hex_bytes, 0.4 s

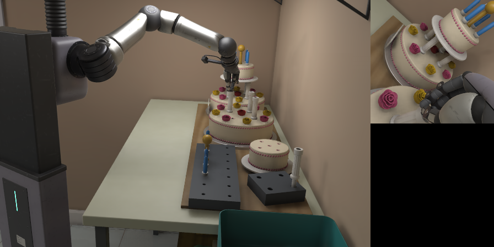R 184 356 1473, 0 100 0, 42 0 91, 0, tips 13 42 101, 19 48 105, 5 45 105, -8 35 50. Base. Camera 547, 1 32 95, 100 -3 0

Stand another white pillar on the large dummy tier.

7F5810783800800800D727F474B81681086E80880D8968148007F9824800800800
